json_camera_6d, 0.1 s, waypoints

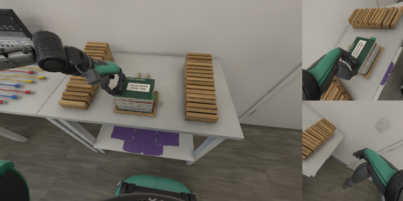R 451 -44 278, 1 59 81, 13 -80 58, 96, tips 15 -12 123, 21 106 124, 4 106 125, -13 107 122, -28 104 102. L -130 -42 454, 0 60 80, -62 63 -47, 17, tips 16 -31 124, 24 -62 125, 6 -64 125, -10 -42 56, -22 -42 51. Base. Head 8 45. Camera 464, -2 -60 -80
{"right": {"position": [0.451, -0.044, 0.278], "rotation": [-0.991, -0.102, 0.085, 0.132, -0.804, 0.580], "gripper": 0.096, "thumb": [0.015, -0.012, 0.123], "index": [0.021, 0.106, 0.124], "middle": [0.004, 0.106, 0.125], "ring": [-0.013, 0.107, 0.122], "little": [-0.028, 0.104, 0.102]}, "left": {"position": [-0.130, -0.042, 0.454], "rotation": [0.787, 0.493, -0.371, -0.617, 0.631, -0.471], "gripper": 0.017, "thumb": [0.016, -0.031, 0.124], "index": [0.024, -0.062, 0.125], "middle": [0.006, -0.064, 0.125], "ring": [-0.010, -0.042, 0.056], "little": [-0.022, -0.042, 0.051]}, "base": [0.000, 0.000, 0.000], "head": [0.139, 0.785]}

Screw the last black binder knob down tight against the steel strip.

{"right": {"position": [0.451, -0.045, 0.278], "rotation": [-0.991, -0.101, 0.085, 0.132, -0.804, 0.580], "gripper": 0.096, "thumb": [0.015, -0.012, 0.123], "index": [0.021, 0.106, 0.124], "middle": [0.004, 0.106, 0.125], "ring": [-0.013, 0.107, 0.122], "little": [-0.028, 0.104, 0.102]}, "left": {"position": [-0.131, -0.042, 0.456], "rotation": [0.357, 0.743, -0.567, -0.934, 0.290, -0.208], "gripper": 0.003, "thumb": [0.015, -0.048, 0.119], "index": [0.022, -0.053, 0.122], "middle": [0.006, -0.056, 0.122], "ring": [-0.010, -0.043, 0.056], "little": [-0.021, -0.041, 0.052]}, "base": [0.001, 0.000, 0.000], "head": [0.140, 0.784]}
